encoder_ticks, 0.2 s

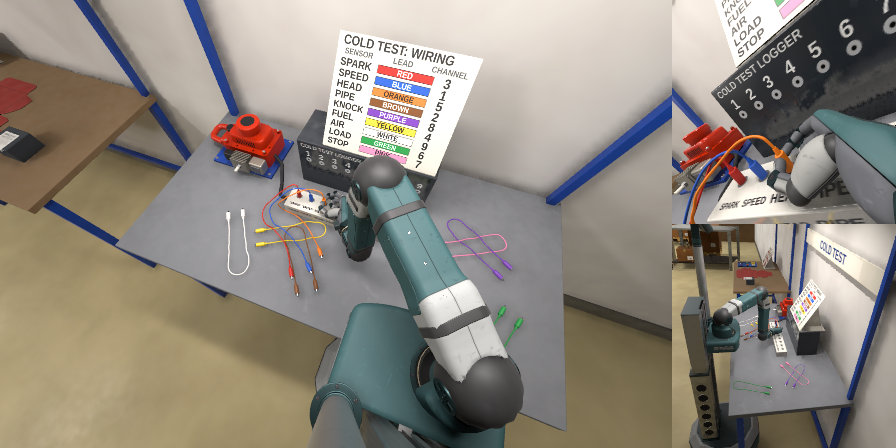R joints -43 73 109 -81 80, 469 425 59, 16 95 -25, 99 -16 2, 2, tips 20 35 106, 18 57 108, 7 45 62. Torso joints 747. Base. Head 21 61. Camera 0 195 840, 45 17 -88, 35 -94 0
1563,2884,3287,1122,2959,2,20,35,106,18,57,108,7,45,62,747,0,0,2048,2283,2747

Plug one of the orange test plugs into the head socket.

1564,2891,3285,1125,2960,0,20,51,97,22,41,97,7,45,62,746,0,0,2048,2283,2747
